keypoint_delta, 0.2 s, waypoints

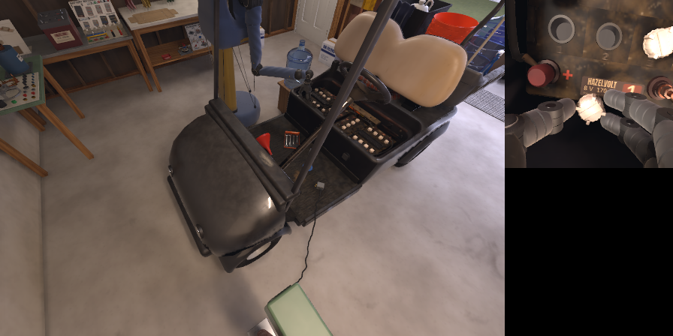R 499 1280 1749, 0 100 0, 60 0 -80, 31, tips 0 -27 176, 15 27 178, -15 26 178. Base. Camera 1822, 0 81 59, 100 0 0

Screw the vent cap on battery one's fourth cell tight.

R500500500509500488491500512t500507500i500494500m500493500 B500500500
